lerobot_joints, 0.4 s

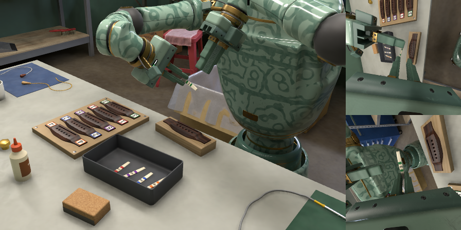R joints 107 13 -82 67 -98 146 -65, 470 -29 161, -77 21 -59, 57 -15 -80, 7. L joints 122 19 -75 130 124 -124 52, 434 14 196, 53 -14 -84, -83 15 -54, 18. Torso joints 167. Camera 1069 543 507, -62 -62 -48, -71 70 2
{"right_j1.pos": 107.4, "right_j2.pos": 13.2, "right_j3.pos": -81.6, "right_j4.pos": 66.6, "right_j5.pos": -97.9, "right_j6.pos": 145.7, "right_j7.pos": -65.1, "right_grip.pos": 7, "left_j1.pos": 122.5, "left_j2.pos": 18.6, "left_j3.pos": -74.5, "left_j4.pos": 130.0, "left_j5.pos": 124.5, "left_j6.pos": -124.3, "left_j7.pos": 52.5, "left_grip.pos": 16, "t1.pos": 167.3}

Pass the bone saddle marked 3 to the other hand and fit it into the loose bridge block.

{"right_j1.pos": 106.5, "right_j2.pos": 13.5, "right_j3.pos": -80.8, "right_j4.pos": 67.8, "right_j5.pos": -97.3, "right_j6.pos": 145.2, "right_j7.pos": -64.3, "right_grip.pos": 0, "left_j1.pos": 118.0, "left_j2.pos": 17.5, "left_j3.pos": -74.9, "left_j4.pos": 130.5, "left_j5.pos": 120.4, "left_j6.pos": -127.1, "left_j7.pos": 49.3, "left_grip.pos": 16, "t1.pos": 169.2}
